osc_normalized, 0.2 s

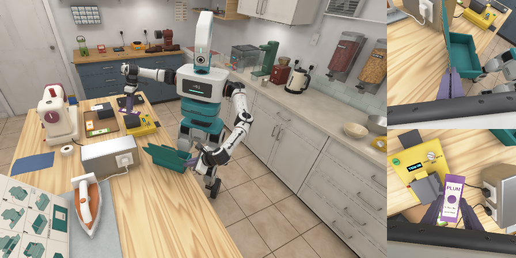R 397 -352 200, 24 -9 -97, 91 37 19, 47. L 585 131 110, -21 -71 -68, -94 -3 33, 2. Base. Camera 1253 421 874, -75 -29 -59, -39 92 4

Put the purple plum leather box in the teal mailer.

[0.139, 0.366, 0.036, 0.091, -0.020, -0.117, 0.42, 0.000, 0.000, 0.000, 0.000, 0.000, 0.000, 1.00, 0.000, 0.000, 0.000]
